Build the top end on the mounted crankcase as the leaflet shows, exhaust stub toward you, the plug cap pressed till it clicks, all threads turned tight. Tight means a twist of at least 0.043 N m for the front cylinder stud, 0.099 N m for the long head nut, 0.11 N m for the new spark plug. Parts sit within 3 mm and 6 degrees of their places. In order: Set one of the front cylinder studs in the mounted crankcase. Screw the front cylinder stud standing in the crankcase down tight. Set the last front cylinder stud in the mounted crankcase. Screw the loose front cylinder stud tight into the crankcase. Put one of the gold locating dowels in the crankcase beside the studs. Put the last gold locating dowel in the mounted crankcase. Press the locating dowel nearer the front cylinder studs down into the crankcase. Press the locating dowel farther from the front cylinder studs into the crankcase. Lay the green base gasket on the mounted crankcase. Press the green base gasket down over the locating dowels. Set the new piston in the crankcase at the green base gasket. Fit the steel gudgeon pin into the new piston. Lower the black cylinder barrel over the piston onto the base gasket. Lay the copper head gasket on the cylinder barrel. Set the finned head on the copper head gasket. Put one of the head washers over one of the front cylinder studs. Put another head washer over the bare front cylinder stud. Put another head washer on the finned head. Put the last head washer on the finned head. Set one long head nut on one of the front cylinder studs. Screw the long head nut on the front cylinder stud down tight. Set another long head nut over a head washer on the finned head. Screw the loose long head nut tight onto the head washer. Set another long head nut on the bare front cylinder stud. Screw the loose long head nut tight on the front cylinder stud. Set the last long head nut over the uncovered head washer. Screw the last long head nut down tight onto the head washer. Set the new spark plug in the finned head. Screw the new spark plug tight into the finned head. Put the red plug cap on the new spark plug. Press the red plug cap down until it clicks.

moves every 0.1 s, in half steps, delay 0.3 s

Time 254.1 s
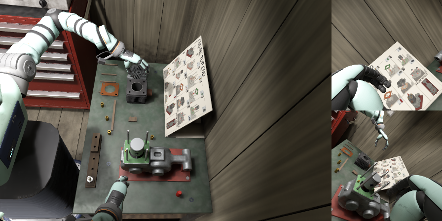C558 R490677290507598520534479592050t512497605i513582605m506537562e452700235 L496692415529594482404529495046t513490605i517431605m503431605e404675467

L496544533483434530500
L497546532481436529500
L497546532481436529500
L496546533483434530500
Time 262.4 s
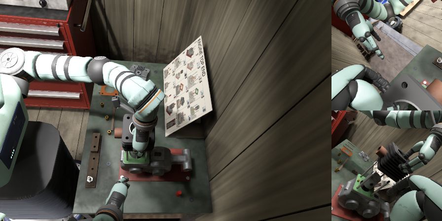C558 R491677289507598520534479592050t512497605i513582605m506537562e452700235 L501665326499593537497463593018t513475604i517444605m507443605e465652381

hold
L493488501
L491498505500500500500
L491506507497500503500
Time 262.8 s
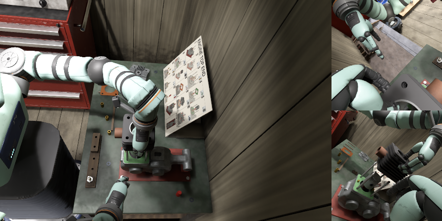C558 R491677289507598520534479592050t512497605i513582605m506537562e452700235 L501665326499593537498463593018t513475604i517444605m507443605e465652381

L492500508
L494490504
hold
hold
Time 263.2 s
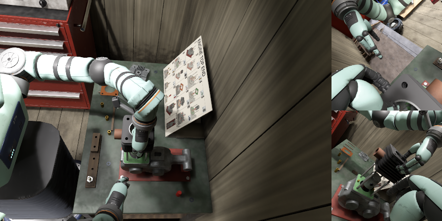C558 R491677290507598520534479592050t512497605i513582605m506537562e452700235 L501668326497594534498466594018t513475604i517444605m507443605e466655384

hold
hold
hold
L493490501504498500500
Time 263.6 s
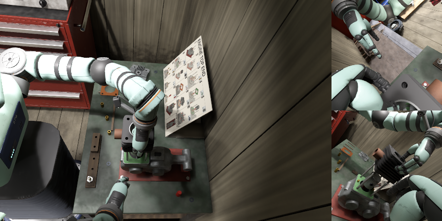C558 R491677289507598520534479592050t512497605i513582605m506537562e452700235 L500668326497594534498466594018t513475604i517444605m507443605e466655384

L492494503
L492496503
L493498501
L496498500
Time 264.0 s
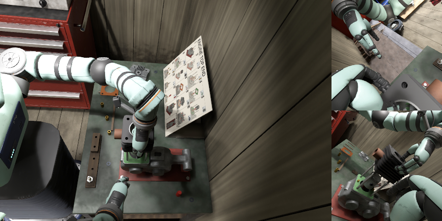C558 R491677290507598520534479592050t512497605i513582605m506537562e452700235 L500669327497594534497466594018t513475604i517444605m507443605e466656385

L495500502
L495498502
L495498502
L493498501
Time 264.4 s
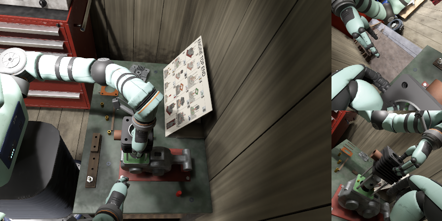C558 R491677289507598520534479592050t512497605i513582605m506537562e452700235 L500671327497594534497466594018t513475604i517444605m507443605e467658385

L493498501
L495498502
L495498502
L495498502
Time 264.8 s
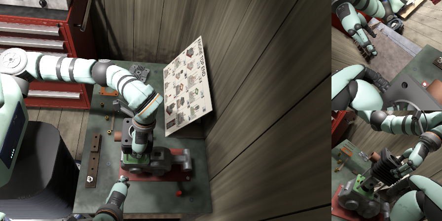C558 R491677289507598520534479592050t512497605i513582605m506537562e452700235 L500674327497594534497466594018t513475604i517444605m507443605e467660386

L495498502
L495498502
L495498502
L493498501e498504484
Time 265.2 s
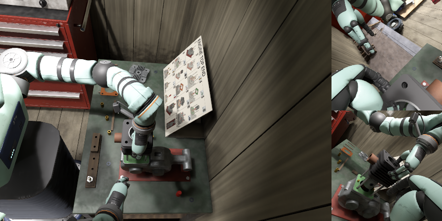C558 R491677289507598520534479592050t512497605i513582605m506537562e452700235 L500676327497594534497466594018t513475604i517444605m507443605e467662386

L493498501e498512488
L496498500e497506492
L496498500e496500494
L493494501e496496494
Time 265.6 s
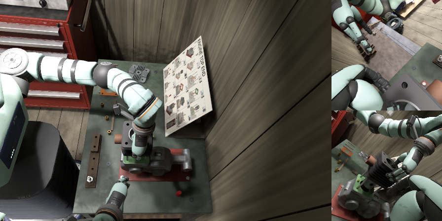C558 R491677289507598520534479592050t512497605i513582605m506537562e452700235 L500679327497594534497466594018t513475604i517445605m507443605e467665386

L493498501e496500494
L496498500e496500494
L496498500e496500494
L496498500e496498494
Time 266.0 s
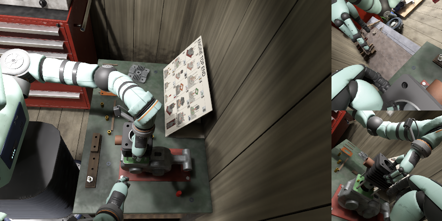C558 R491677289507598520534479592050t512497605i513582605m506537562e452700235 L500681327497594534497466594018t513475604i517445605m507443605e468668386

L496496500e494498493
L495496502e494500493
L493498501e495500496
L494498499e495500496
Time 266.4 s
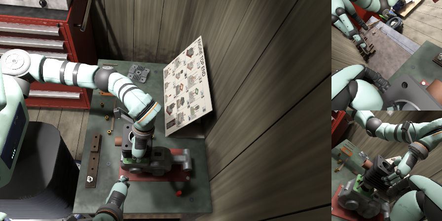C558 R491677290507598520534479592050t512497605i513582605m506537562e452700235 L500684327497594534497466594018t513475604i517445605m507443605e467670387

L496498500e496500494
L495498502e496500494
L494498499e495500496
L494498499e495498496
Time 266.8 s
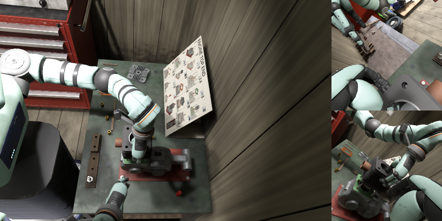C558 R491677289507598520534479592050t512497605i513582605m506537562e452700235 L500686327497594534497466594018t513475604i517445605m507443605e467672387

L495498502e496500494
L495496502e496500494
L494498499e496498494
L494498499e495498496
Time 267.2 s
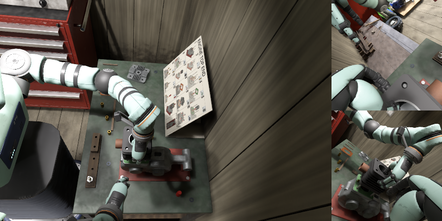C558 R491677289507598520534479592050t512497605i513582605m506537562e452700235 L500689327497594534497466594018t513475604i517445605m507443605e467674387

L495498502e496500494
L495498502e498500495
L496496500e498498495
L496496500e496498494
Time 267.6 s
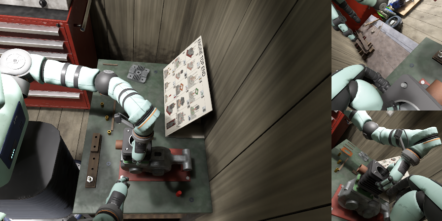C558 R491677289507598520534479592050t512497605i513582605m506537562e452700235 L500691327497594534497466594018t513475604i517445605m507443605e467676387

L494496499e495498496
L494498499e495498496
L496498500e496498494
L496486500502500501500
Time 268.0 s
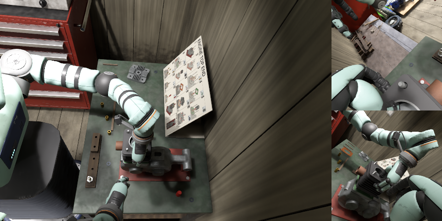C558 R491677290507598520534479592050t512497605i513582605m506537562e452700235 L500694327497594534497466594018t513475604i517445605m507443605e467678387

L495486502503500499500
hold
L495486502504500500500
hold
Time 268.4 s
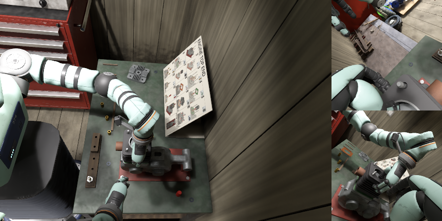C558 R491677289507598520534479592050t512497605i513582605m506537562e452700235 L500694326497594533497467594018t513475604i517445605m507443605e467678387

hold
L496488500506500501500
Lt507457471i499532483m497519491
Lt506462477i499528487m497517493
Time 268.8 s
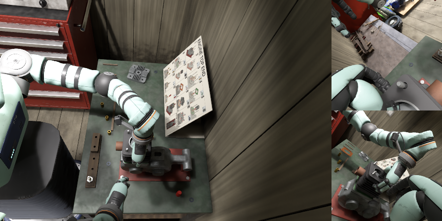C558 R491677289507598520534479592050t512497605i513582605m506537562e452700235 L500694327497594533497467594018t513475604i517445605m507443605e467678388

L495486502t504467483i499524490m497514494
Lt503473489i499520493m498512496
Lt502481493i498515495m499509497
Lt501484495i496513496m499507498
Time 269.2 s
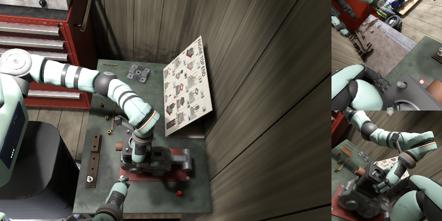C558 R491677289507598520534479592050t512497605i513582605m506537562e452700235 L500694327497594534497466594019t513475604i518444605m505443606e467678387

Lt502486495i499512496
L496490500503500499500t502487496i500511497m500506498
Lt502488496i500510497
Lt501489497
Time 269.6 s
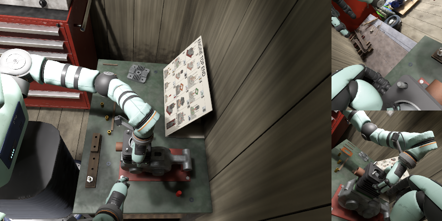C558 R491677289507598520534479592050t512497605i513582605m506537562e452700235 L500694327497594535497465594020t512476604i517443606m504442606e467677387

L496496505t501493498i500507498m500505498
L498510510500500500500t500498500
L498488504
hold
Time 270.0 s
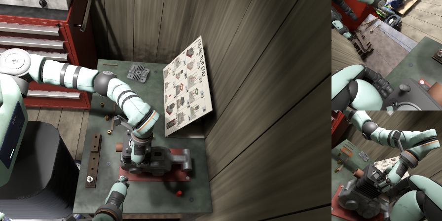C558 R490677289507598520534479591050t512497605i513582605m506537562e452700235 L500693326497594535497465593006t514466601i517449604m504446605e467676386

L498494504m500503500
Lt500504501i500502500m500501500
L497508507
Lt499506502i500499501m500499501
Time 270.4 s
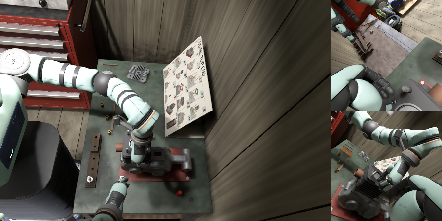C558 R491677289507598520534479592050t512497605i513582605m506537562e452700235 L500691325497594535497465594004t514465601i518450604m504447604e467675386

L499508508t499511502i500492501m500494501
Lt499516502i500486501m500489501
Lt500515501i500485501m500489500
Li500486501
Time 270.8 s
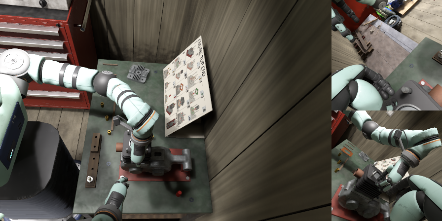C558 R490677289507598520534479591050t512497605i513582605m506537562e452700235 L500691325497594535497465594010t513471603i518451604m503446605e467675386

Li500495500
hold
Li500501500
L496484505
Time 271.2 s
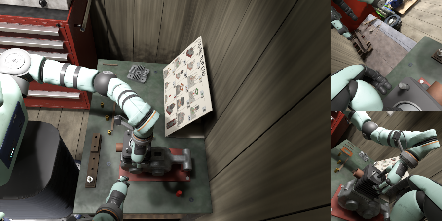C558 R491677290507598520534479592050t512497605i513582605m506537562e452700235 L500693326497594535497465594038t513485604i518434605m503436605e467676386

L499466508
L499454508
L496450505
L495462502
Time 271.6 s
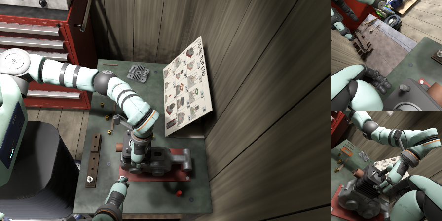C558 R490677289507598520534479592050t512497605i513582605m506537562e452700235 L500690327497594535497465594038t513486604i518435605m503435605e467673387

L497482503
hold
hold
hold
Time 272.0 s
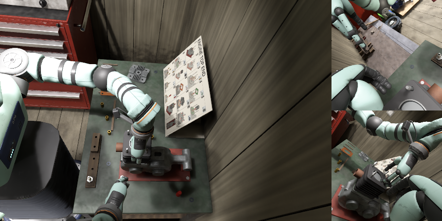C558 R490677289507598520534479592050t512497605i513582605m506537562e452700235 L500682327497594535497465593038t513486604i518435605m503435605e467667386

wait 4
L497496503
hold
hold
hold
Lt500501501i500498501m500502500
Lt500507501i499491501m500512494
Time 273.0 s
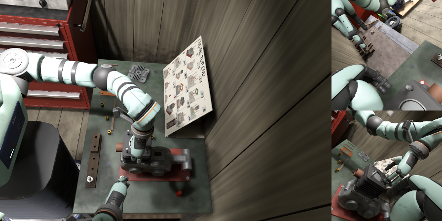C558 R490677289507598520534479592050t512497605i513582605m506537562e452700235 L500682327497594535497465593039t513486604i518435605m503435605e467667387

Lt500516501i497483501m501522481
Lt500521499i496480498m501525466
Lt500518498i496485497m501517464
Lm500506478
Lm501501490
Lm501500496
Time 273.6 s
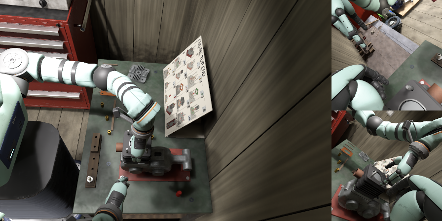C558 R490677289507598520534479592050t512497605i513582605m506537562e452700235 L500682327497594535497465593053t513504605i515416606m504460580e467667387

Lt500499500i500501500
L495492526498492499500t500494501i500505498
L491486557496482498500t500491499i500511491
L488484588492474499500t500488494i500509490e497514588
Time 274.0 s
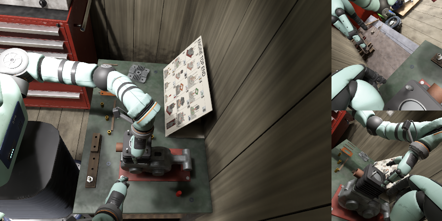C558 R490677289507598520534479592050t512497605i513582605m506537562e452700235 L500682327497594535497465593058t513510603i513415605m505463563e467667387

L486486612490466498500t500487488i500509487e488520608
L487502621492460499500t500489487i500509492e475528618
L485522620492458499500t501489491i501510495e463538617
L486538607493460497500t501489496i501508499e456550603
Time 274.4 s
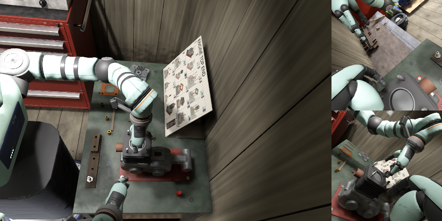C558 R490677289507598520534479592050t512497605i513582605m506537562e452700235 L498680341494595530482469593041t513499601i513427597m506463562e466670406

L487550590493464497500t500499500i500502499e453558584
L489558576494468498500t499502500i500501500e453560569
L488560569497470497500t500498500i500501500e451558557
L480562572495468496500e438562558
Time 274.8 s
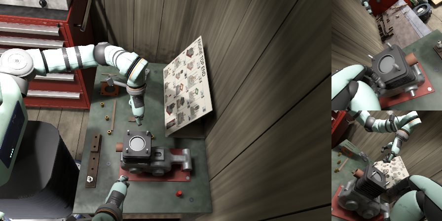C558 R490677290507598520534479592050t512497605i513582605m506537562e452700235 L495687365488597521454476586022t514485591i514438591m506463562e457680429

L471568583493466495500e420564564
L459568589496464494500t500500499i500501500e404562565
L450564591497462492500t500498499i500504499m500500499e393556561
L442556588497462492500t500498500i500501500m499500500e383550554
